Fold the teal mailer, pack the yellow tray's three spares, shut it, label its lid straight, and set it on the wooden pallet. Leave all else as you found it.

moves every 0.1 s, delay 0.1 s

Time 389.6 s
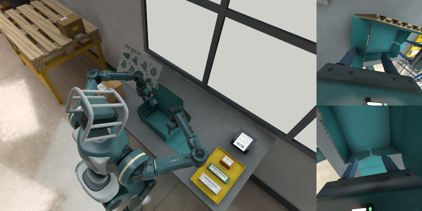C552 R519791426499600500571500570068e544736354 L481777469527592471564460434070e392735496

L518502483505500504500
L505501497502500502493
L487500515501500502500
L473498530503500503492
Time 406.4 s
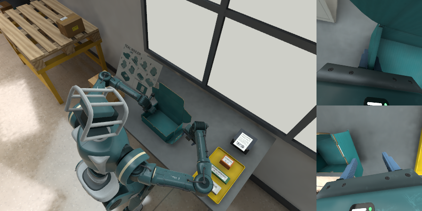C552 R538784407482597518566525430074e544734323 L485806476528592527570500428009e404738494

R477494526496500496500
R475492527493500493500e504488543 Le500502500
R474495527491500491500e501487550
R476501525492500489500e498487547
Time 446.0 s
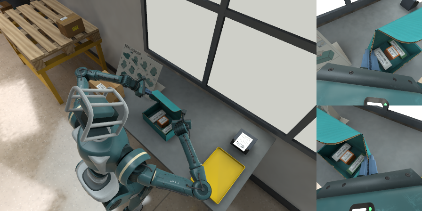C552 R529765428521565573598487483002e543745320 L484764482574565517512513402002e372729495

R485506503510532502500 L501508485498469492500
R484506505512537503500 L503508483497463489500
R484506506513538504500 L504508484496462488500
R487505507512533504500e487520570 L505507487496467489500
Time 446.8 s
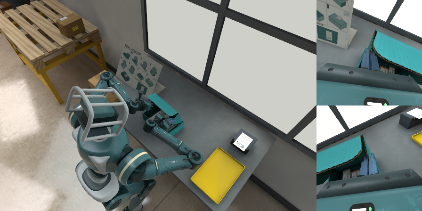C552 R519768431572549549553507416003e542747359 L486767471553550568581492442002e408737493

R515495494485465499511 L497498514502536515513
R516495494484459498500 L495495515502541515500
R515495492487460498520 L492495515502540512520
R512496486491465499500 L487496513501535509500
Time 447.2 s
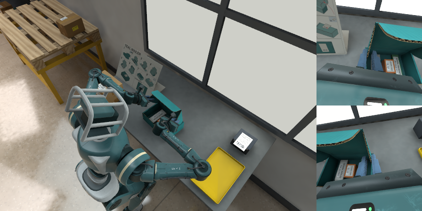C552 R525766428543561567587492451022e545737327 L484766477569561539543508410022e379731496

R509498478494473499516 L479497510501527506515e448493490
R505500469496482500500 L470500506500518503500e451497487
R502502469497489500500 L470502504500511502500e459501487
R500501482 L482502501
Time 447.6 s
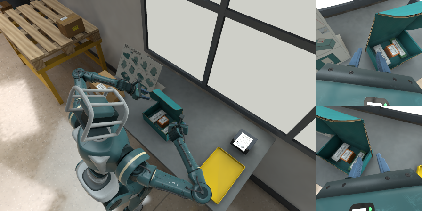C552 R528766418518566572598489485042e538734304 L474765481574566514509511401042e358730491

hold
R501501501
hold
hold
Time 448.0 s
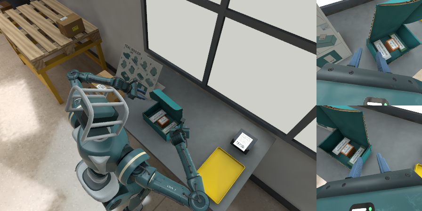C552 R528766415517567572599489488042e537734302 L471766481573567512507511401042e357730490

hold
R501501500
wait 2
R500500499
hold
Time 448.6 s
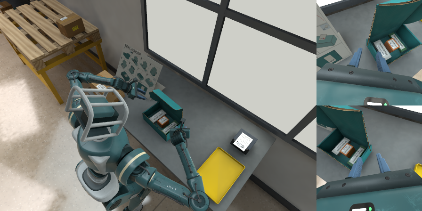C552 R529766415517567572599489487042e537734302 L471766481573567513507511401042e357730490

R500499500500501501508 L500499501499499501509
R507493506495513507500 L506493508493488506500
R515484512490528516512 L514484516486473512517
R519480515487538521500e520481560 L519479520482464516500e558472512
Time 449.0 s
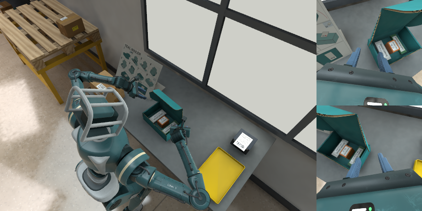C552 R532763417523574563595498469058e541733311 L474762485564574518525502403058e366727493

R518478514486540522509e515476562 L519478520481461517509e562469506
R516477514486540521500e508475561 L518477518481461517500e561470500
R515478514486540521508e502476558 L518477516481462517508e560474494
R510484518486539521500 L522483510482463516500e561479489
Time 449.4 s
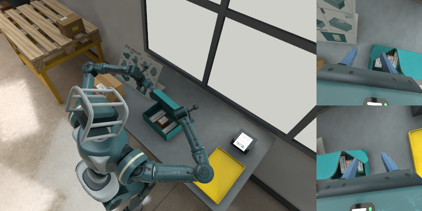C552 R539753424524592530559511420075e545722337 L482753492531593521574490434075e392714494

R502491524487536520500 L527492501483466514500e562485485
R489506529492525513500 L529507486489478509500
R476521532497511505500 L528521473495491503500
R467524530501502501500 L524523464499498499500
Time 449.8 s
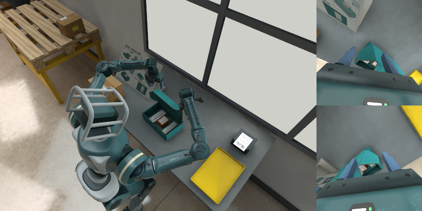C552 R534755435513599510523507403075e542720358 L494755487511599511593493464075e413712488

R463518527503499501500 L520517462500500497500
R469511515505498501500 L510510468499501495500
R478508501507498501500 L498508478498502494500
R483508492508498502500 L489509485497503492500
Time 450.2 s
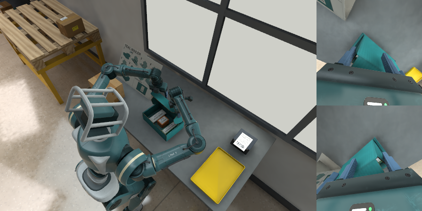C552 R522761441512598516525513404076e541723363 L498760474517598510592488464076e416714488

R484510488509497502500 L486510485496504491500e472507512
R483512487509495502500e508510475 L485512486496504490500
R484514486509494503500e507511474 L484514486496505491500
R485516486509494503500 L485516487496506492500
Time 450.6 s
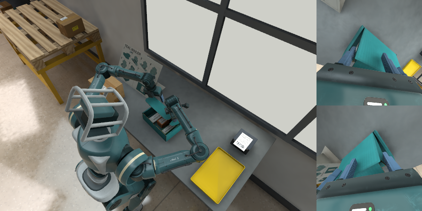C552 R515766436507595530529526408076e544727353 L491765468530595504587474459075e404718493

R487518487508493502500 L486518489496506492500
R489519488507492502500 L487519490496507492500
R489521490506492502500 L488520490497508493500
R490522491506492502500 L490521491497508494500
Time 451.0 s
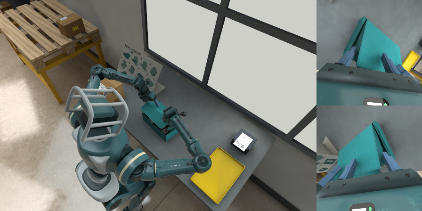C552 R510774431501591541538538415076e546734343 L486773464541591496579462451075e394725496

R491522492505491502500 L491522492497508495500
R494516495503493501500 L494515495498506497500
hold
hold
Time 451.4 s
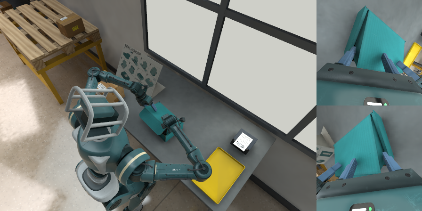C552 R508780429495589546545543421076e546739337 L483779461544589490573458446075e389730496

L501500500
hold
hold
hold
R511483499497504500500 L505485515501495503503
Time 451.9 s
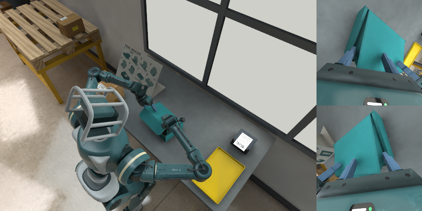C552 R508780429495589546544543421076e546738337 L483779461544589490573458446075e389730496

R520465498494506499497 L511471530502492506510
R520458499493494497500 L522468536504497509500e528477495
R512463501492478497500 L531476534505504512511
R502474503493467498500 L539487528504512513500
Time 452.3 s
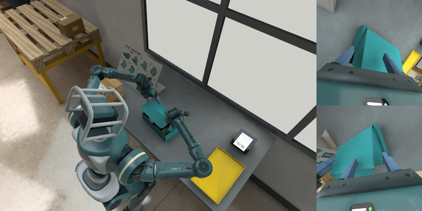C552 R515765428494593536554533423073e546731340 L492768475533594496579470447094e401722494

R494485505494461499500e498491520 L543496521503518513500
R490492505495457499496 L543510511502518511504
R488493504495452499500 L541525500502515508500
R487494504495449499500 L533540491502510505500e542515478
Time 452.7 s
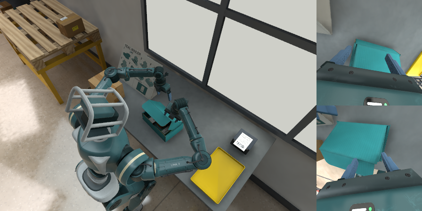C552 R511760430477595519590528467069e544729351 L509771480515599492568484428100e426724485

R488494504495448499500 L521549485e524520487
R487496504495448499496e488493539 L510549486e509522496
R485498506496448499500e485480536 L501545491e502521501
R481505508498455496500e484479533 L498531496
